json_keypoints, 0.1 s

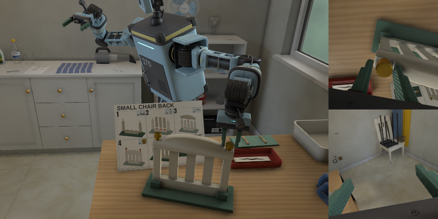R 449 -262 540, 81 51 -29, 55 -83 9, 110. L 224 754 263, -2 0 -100, 68 -73 -1, 36. Base. Camera 912 1336 812, -51 -75 -43, -83 55 3
{"right": {"points": [351.3, -322.9, 573.9, 413.0, -208.0, 533.6, 484.6, -315.9, 545.5]}, "left": {"points": [226.6, 754.3, 383.0, 243.2, 733.7, 262.7, 205.5, 774.5, 263.3]}, "base": [0.0, 0.0, 0.000]}

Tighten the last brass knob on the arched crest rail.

{"right": {"points": [353.2, -322.2, 573.9, 414.9, -207.3, 533.4, 486.5, -315.2, 545.3]}, "left": {"points": [233.3, 753.0, 378.7, 250.9, 732.0, 258.5, 211.8, 773.6, 259.0]}, "base": [-0.1, -0.1, 0.000]}
